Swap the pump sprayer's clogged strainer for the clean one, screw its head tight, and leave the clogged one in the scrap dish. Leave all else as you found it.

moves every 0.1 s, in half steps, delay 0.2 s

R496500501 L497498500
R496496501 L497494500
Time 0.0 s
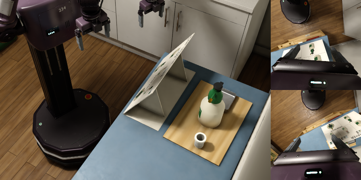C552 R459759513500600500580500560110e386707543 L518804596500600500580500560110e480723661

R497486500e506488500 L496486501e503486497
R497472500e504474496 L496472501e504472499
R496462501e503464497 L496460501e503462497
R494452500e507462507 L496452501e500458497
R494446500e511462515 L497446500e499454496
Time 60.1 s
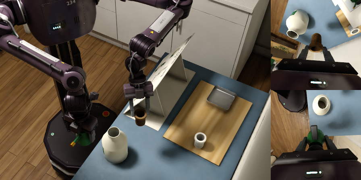C552 R452799431501600500589500454060e388701466 L509810464508587451599500516050e544746560

L595516545500494500500
L596516548498494499500
L593518549498492499500
L590520549500492500500
L590520549501492498500
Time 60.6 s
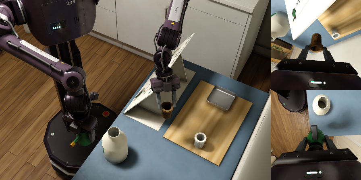C552 R452800431501600500589500454060e388702466 L534814475510586451598500521050e547745579

L589520551501492498500
L590522554500490500500
L587526557498490499500
L585528560498490499500
L582528561500490500500
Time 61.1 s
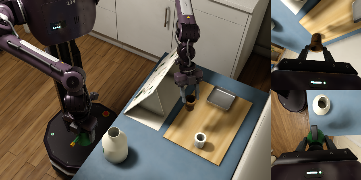C552 R451800431501600500589500454060e388702466 L562822490515587452595500530050e545742596

L582530561500490500500
L580534564500490500500
L576536566501488498500
L572536568501488498500
L569540569498488499500
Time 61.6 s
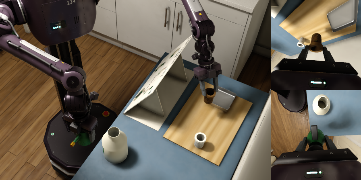C552 R451800431501600500589500454060e388702466 L586832507520587454592500539050e543741602

L564544569498488499500
L554546565500490500500
L537538548500492500500
L518530530501494498500
L505514513
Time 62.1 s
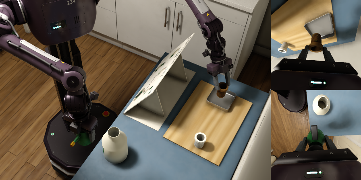C552 R452799431501600500589500454060e388702466 L603844525524587456588501548050e543742603

hold
hold
hold
hold
hold
hold
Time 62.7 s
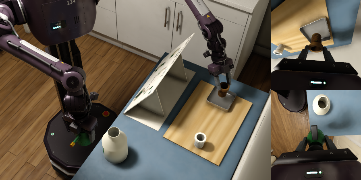C552 R451800431501600500589500454060e388702466 L604846526525587457587500549050e543742602

L496496499
hold
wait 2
L498510503
L498524503
L496530502
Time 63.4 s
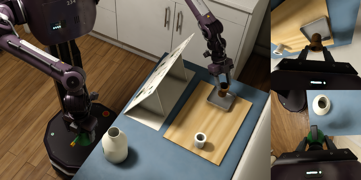C552 R451800431501600500589500454060e388702466 L604846526525587457587500549050e543743602

L495530504
L496522502
L496512502500500500518
L496504502
hold
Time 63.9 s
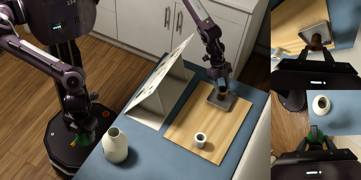C552 R452800431501600500589500454060e388702466 L603854526525587457587500549050e543746599

R496498502
hold
hold
hold
hold
